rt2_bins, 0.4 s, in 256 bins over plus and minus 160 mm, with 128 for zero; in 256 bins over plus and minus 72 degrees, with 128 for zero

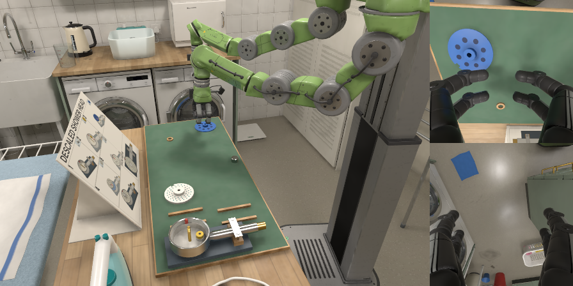R 580 -563 86, 0 0 -100, 0 100 0, 126, tips 18 -74 147, 18 74 147, -18 74 147, -18 -74 147. L 564 -111 78, 7 3 -100, -21 98 2, 36, tips 18 26 130, 18 -26 131, -18 -26 131, -18 26 131. Base. Camera 524 994 653, -1 -85 -53, -100 3 -2

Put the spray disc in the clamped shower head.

0 128 128 128 128 128 128 0 128 128 128 128 128 128 128 128 128 128 128 128 130 87 119 128 125 128 182 128 128 128 128 128 128 128 128 128 128 128 128 128 128 128
